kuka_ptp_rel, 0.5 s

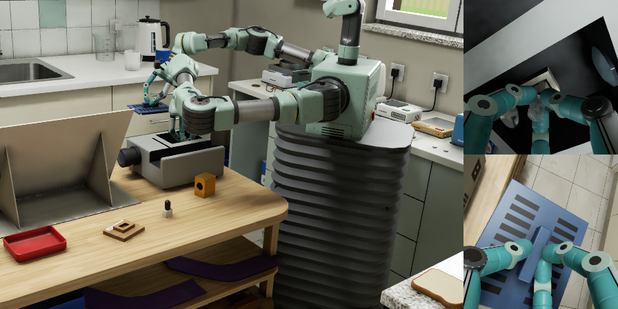R joints 104 2 -102 62 120 -61 113, 660 124 171, 35 45 -82, 79 -62 0, 7, tips 0 -18 145, 6 5 144, -6 6 143. L joints 83 43 -72 105 -139 132 73, 487 222 90, -1 -1 -100, 51 86 -2, 10, tips 0 8 146, 11 -7 146, -15 -9 146. Torso joints 322. Base. Camera -274 1824 703, 32 -88 -35, -93 -36 6

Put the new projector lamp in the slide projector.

R: GRIP(20.3)
L: PTP_REL {A1 -1.30, A2 0.08, A3 0.02, A4 0.18, A5 -0.43, A6 -1.04, A7 0.50}
L: GRIP(0.0)
L: SET_thumb({thumb_x -1.0, thumb_y 2.9, thumb_z 2.0})
L: SET_index({index_x 4.0, index_y -2.3, index_z 3.0})
L: SET_middle({middle_x -4.7, middle_y -2.3, middle_z 2.9})
